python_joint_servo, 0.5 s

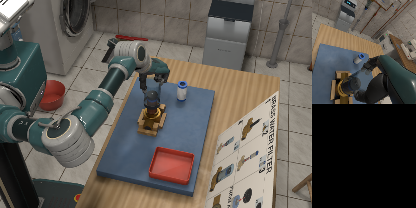R joints 112 28 -90 104 -85 62 -153, 490 93 203, 0 0 -100, 60 80 0, 50, tips 16 14 124, 24 79 125, 6 79 125, -10 43 56, -22 42 51. Torso joints 605. Camera 628 -849 1061, -9 70 -70, 99 15 1
arm.servo_j([1.960, 0.480, -1.570, 1.813, -1.477, 1.075, -2.665])
arm.gripper.move(0.050)
arm.move_thumb(0.016, 0.014, 0.124)
arm.move_index(0.024, 0.079, 0.125)
arm.move_middle(0.006, 0.079, 0.125)
arm.move_ring(-0.010, 0.043, 0.056)
arm.move_little(-0.022, 0.042, 0.051)
torso.move(0.605)

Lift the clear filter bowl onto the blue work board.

arm.servo_j([2.091, 0.447, -1.563, 1.704, -1.426, 1.184, -2.536])
arm.gripper.move(0.035)
arm.move_thumb(0.017, 0.034, 0.121)
arm.move_index(0.023, 0.069, 0.124)
arm.move_middle(0.006, 0.069, 0.122)
arm.move_ring(-0.010, 0.044, 0.056)
